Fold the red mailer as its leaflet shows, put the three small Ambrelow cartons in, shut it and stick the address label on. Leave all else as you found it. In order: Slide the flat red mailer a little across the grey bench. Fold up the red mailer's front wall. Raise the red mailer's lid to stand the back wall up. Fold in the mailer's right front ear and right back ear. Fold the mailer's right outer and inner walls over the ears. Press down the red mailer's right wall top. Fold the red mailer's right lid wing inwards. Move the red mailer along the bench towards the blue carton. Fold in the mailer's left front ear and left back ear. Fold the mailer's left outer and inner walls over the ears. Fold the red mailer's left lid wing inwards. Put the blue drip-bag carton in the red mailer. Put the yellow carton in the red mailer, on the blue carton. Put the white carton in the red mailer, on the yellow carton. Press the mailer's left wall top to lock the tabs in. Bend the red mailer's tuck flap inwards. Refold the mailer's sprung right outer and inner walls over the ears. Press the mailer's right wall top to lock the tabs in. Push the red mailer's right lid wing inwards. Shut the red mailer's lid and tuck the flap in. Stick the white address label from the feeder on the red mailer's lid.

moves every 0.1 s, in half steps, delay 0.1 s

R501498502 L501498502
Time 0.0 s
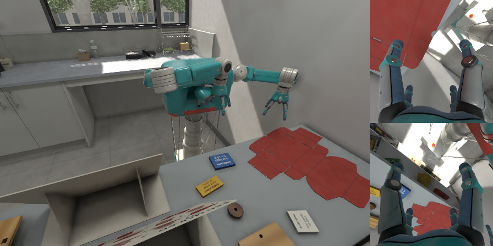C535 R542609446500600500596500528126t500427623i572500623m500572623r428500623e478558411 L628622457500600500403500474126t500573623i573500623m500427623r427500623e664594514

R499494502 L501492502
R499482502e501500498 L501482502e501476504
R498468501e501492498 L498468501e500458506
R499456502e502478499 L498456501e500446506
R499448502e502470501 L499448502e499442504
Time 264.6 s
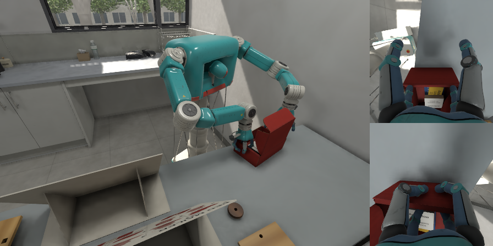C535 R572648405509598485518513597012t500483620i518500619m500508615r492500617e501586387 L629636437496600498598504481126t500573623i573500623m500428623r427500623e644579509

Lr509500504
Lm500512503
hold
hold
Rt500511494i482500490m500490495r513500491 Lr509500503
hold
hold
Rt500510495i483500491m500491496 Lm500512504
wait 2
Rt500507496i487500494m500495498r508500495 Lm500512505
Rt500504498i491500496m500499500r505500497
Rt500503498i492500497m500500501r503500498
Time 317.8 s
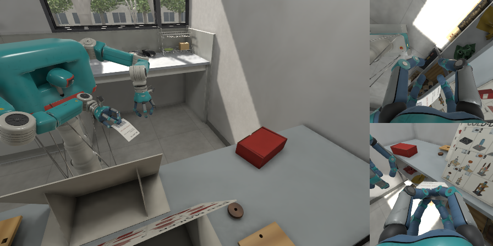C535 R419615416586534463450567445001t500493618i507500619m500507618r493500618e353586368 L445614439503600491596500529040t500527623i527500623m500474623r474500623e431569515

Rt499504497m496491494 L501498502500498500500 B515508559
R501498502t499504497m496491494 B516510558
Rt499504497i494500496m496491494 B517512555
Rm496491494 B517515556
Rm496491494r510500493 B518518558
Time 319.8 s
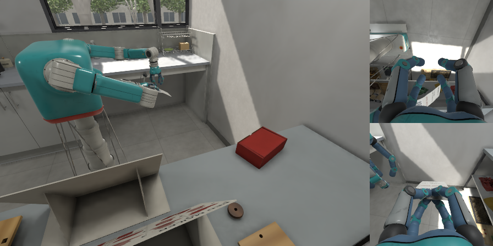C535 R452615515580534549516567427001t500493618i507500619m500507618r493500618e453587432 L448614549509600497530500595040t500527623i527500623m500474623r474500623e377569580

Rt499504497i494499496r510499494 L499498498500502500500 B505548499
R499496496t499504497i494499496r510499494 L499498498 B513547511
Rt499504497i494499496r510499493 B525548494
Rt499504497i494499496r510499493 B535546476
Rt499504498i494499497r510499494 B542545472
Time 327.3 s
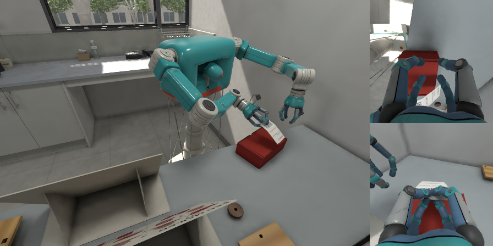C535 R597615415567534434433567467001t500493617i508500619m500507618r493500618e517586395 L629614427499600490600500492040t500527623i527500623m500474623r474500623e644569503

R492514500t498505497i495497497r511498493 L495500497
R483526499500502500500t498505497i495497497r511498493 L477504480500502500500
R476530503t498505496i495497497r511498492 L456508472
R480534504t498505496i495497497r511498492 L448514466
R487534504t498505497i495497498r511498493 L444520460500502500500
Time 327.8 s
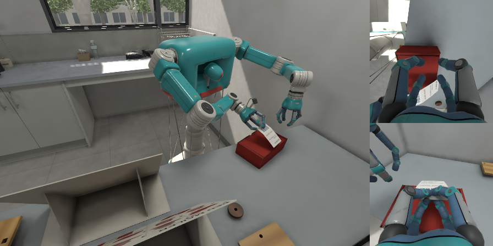C535 R593621415566534433433567468001t500493617i508500619m500507618r493500617e516589395 L624616423499600490600500491040t500527623i527500623m500474623r474500623e641570499

R486536510t498505497i495497497r511498493 L443520457
R486534517t498505497i495497497r511498493 L439518458499502498500
R488530514t498505497i495497497r511498493 L437518458
R493524511t498505497i495497497r511498493 L439520458500502500500
R495514506t498505497i495497497r511498493 L443522457500502500500
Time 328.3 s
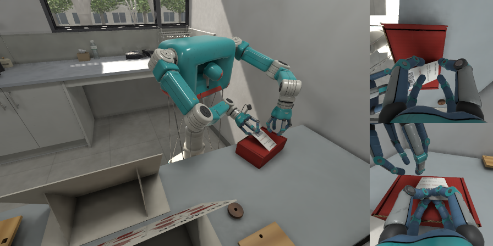C535 R590631418566534433433567468001t500493617i508500619m500507618r493500617e513594398 L607622411499600491599500490040t500527623i527500623m500474623r474500623e631572487

Rt498505497i495497497r511498493 L451526463
R499498502t498505497i495497497r511498493 L468536478498502499500
Rt498505497i495497498r511498493 L485544492
Rt498505497i495497498r511498493 L496544501
Rt498505497i495497497r511498493 L501536502500500500500
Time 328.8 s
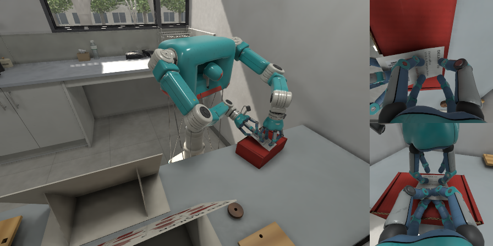C535 R590632418566535433433567468001t500493617i508500619m500507618r493500618e513595399 L599632404499600490599500488040t500527623i527500623m500474623r474500623e620575479

Rt498505497i495497497r511498493 L499522502
Rt498506496i494497496m500491494r512497492 L497518505
Rt498506496i494497496r512497492 Li505500502m500496501
Rt498505497i494498497m501493496r509498494 Li506500503m500495502
Rt499502499i498499499m500498499r503499498 Li507500503m500494502
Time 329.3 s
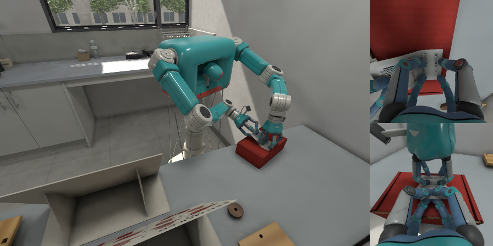C535 R590632419566535433432566468001t500493618i508500619m500507618r493500618e513595399 L599635404499599490599500488036t500527623i522500621m500477622r474500623e619577479

Rt500499500i501500500m500501500r499500500 Li508500504
Rt500498500i502500500m500502500r498500500 Li509500504m500493503
Rt500497500i503500500m500503500r497500500 Li510500504m500492503
Li511500504m500491503
Li512500504
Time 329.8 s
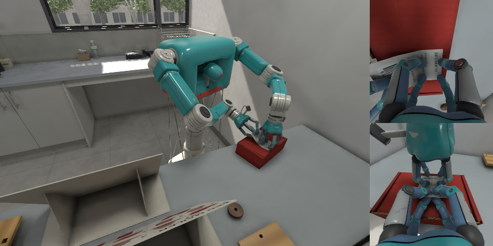C535 R590632418566534433432567468007t500489618i510500620m500510618r491500617e513595399 L599635404499599490599500488037t500527623i522500622m500477622r474500623e619577479

Rr498500501 Li513500504m500490503
Rt500496501i505500501m500504501r494500502 Lm500490503
Rt500491503i508500502m500509503r489500504 Li514500504m500489503
R498498501t500489504i509500503m500513505r490500504 Li515500504
Rt500493503i508500502m500512504r492500503 Li516500505m500488503
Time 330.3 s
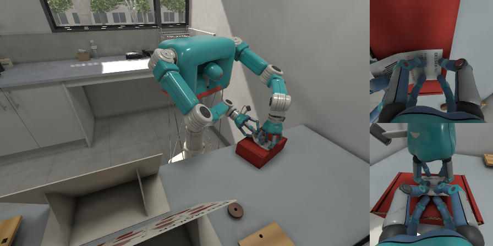C535 R590632419566534433433567468019t500483620i516500621m500516620r484500620e513595399 L599635404499599490599500488038t500526623i523500622m500475623r474500623e619577479

R497498503t500495502i507500502r493500502 Li516500505
R489498514t500497501i505500501 Lt500501500i517500505
R480496525t500495501i506500501m500504501r494500501
R472494531t500495500i506500500m500504500r495500500 Li518500504
R464490532t500496500r496500500 L498508507i519500504m500493502
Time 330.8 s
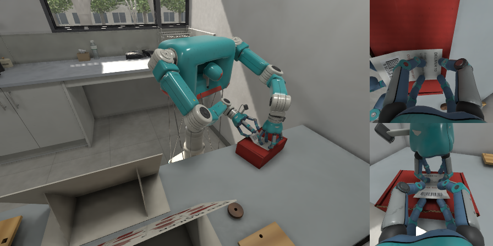C535 R587632422566534433433567468038t500474623i525500623m500526623r474500623e513596399 L599635404499599490599500488042t500527623i524500622m500471623r474500623e619577479

R447478512t500491500i509500500m500509500r491500500 L497494505t500499500
R431466485t500496500i504500500m500504500r496500500 L498480507i519500504m500495502
R421458466498500499500t500490500i511500500m500511500r489500500 L493474511m500503500
R418456462t500491500i510500500m500510500r490500500 L483474520i496500499m500507498
R432464468i508500500m500508500e440490460 L470484538i487500497
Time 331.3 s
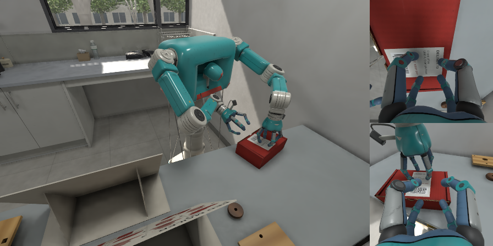C535 R570624420566534433433567468058t500464623i536500623m500536623r465500623e506595393 L598631405499600490599500488045t500526623i542500626m500467625r474500623e620576479

R453474477e443506478 L459496550i486500497
R473486487e460514493 L462506547m500502499
Re480514502 L472512533
L487522519
L496526507
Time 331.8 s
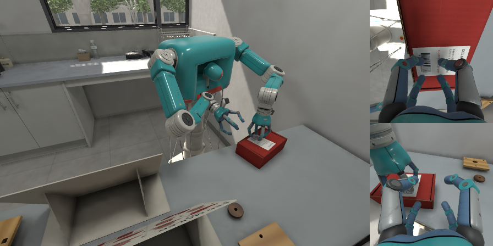C535 R561620416566534433433567468069t500458623i541500623m500541623r458500623e494595388 L590632416499600490599499488040t500526623i528500623m500473623r474500623e625579484

L497522503
L498512501
L498500501
L498484501t500505500i505500501m500496500r495500500
L504464507i507500501
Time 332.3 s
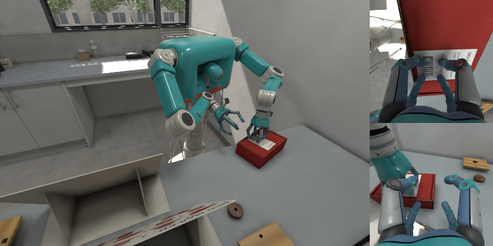C535 R561620416566534433433567467069t500458623i541500623m500541623r458500623e494596388 L589635416499600491599499488040t500526623i526500623m500473623r474500623e624581485

L511448522i505500500
L524448551t500508500i509500500m500491500r491500500
L537454574t500504500i503500500m500496500r496500500
L544460589501500502500t500511500i510500500m500489500r489500500
L544462589t500509500i509500500m500490500r490500500
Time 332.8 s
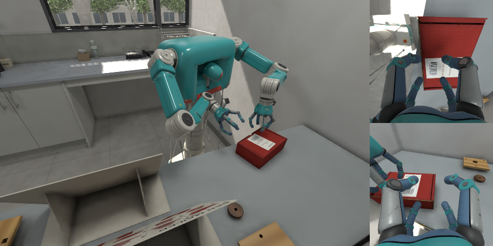C535 R562620416566534433433567467069t500458623i541500623m500541623r458500623e494596388 L596624428500599490599499488057t500536623i535500623m500465623r465500623e634577493

L535466575e543496566
L525476555
L513486529
hold
hold
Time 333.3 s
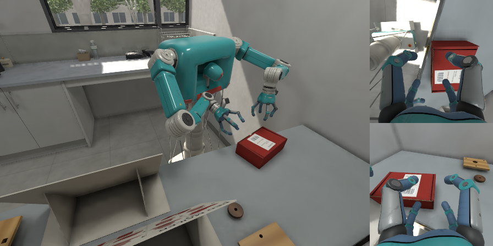C535 R562620416566534433433567467069t500458623i541500623m500541623r458500623e494596388 L603618443499599490599500488075t500544623i544500623m500456623r456500623e644576508

hold
hold
R490470488t500496500i504500500m500505500r496500500e477502492 L504466505t500504500i504500500m500496500r496500500
R479442473e454500485 L511436509
R471428465t500491500i510500500m500510500r490500500e455482474 L514424511t500507500i507500500m500493500r493500500e516454506
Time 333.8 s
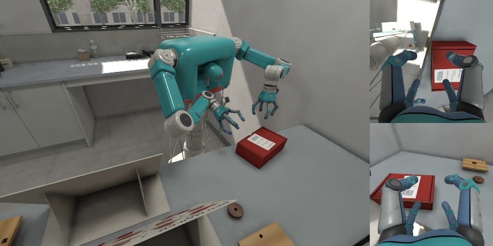C535 R560616414566534433433567468073t500457623i543500623m500543623r457500623e493596387 L604613443499600490599500488078t500546623i545500623m500454623r454500623e644575508

R473432466r492500500e470466471 L510434512e518442505
R485454479e485474479 L507458508e512456505
R494482494 Le505482503
R498496501t500499500
hold
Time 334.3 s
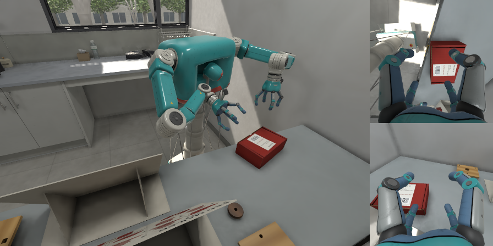C535 R556605409566534433433567467089t500449623i551500623m500552623r449500623e485591382 L606603445499600490599500488090t500552623i551500623m500448623r448500623e648564508

hold
hold
hold
hold
hold
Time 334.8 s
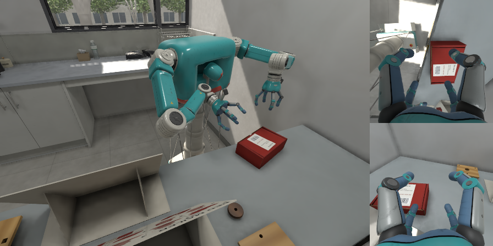C535 R556605409566534433433567467090t500448623i552500623m500552623r448500623e485591382 L606603445499600490599499488090t500552623i551500623m500448623r448500623e648564508

hold
hold
hold
hold
hold
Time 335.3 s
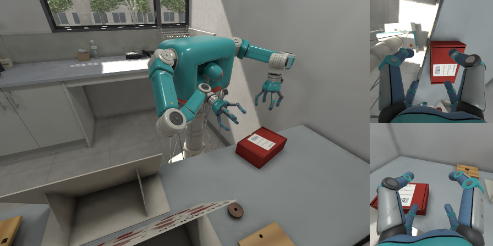C535 R556605409566534433433567467090t500448623i552500623m500552623r448500623e485591382 L606603445499600490599500488090t500552623i551500623m500448623r448500623e647564508

hold
hold
hold
hold
hold
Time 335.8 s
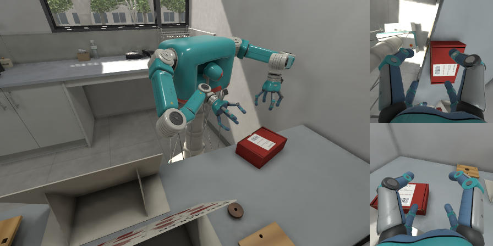C535 R556605409566534433433567467090t500448623i552500623m500552623r448500623e485591382 L606603445499600490599500488090t500552623i551500623m500448623r448500623e647564508

done
